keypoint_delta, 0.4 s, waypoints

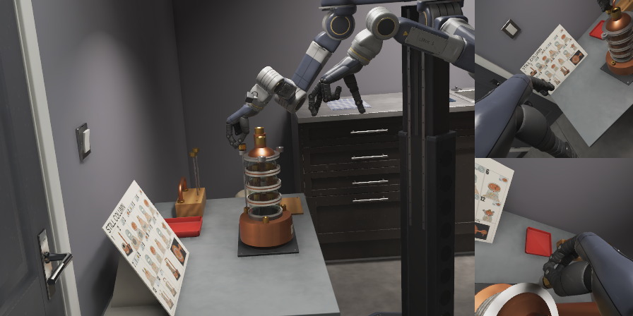R -25 424 1858, -1 100 -1, -90 -1 44, 0, tips 27 52 117, 22 58 124, 3 60 124, -10 43 56, -22 42 51. L 235 262 1466, 0 100 0, 96 0 -28, 96, tips 15 12 123, 24 -106 124, 6 -106 125, -10 -41 66, -21 -39 60. Base. Camera 753, -2 24 97, 100 8 0

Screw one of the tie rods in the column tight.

R506500500530500487476501513t489471508i501512502m504511501r500498506l501498507 L503499500500501500500501499t500500499i500500500m500500500r500500499l500500500
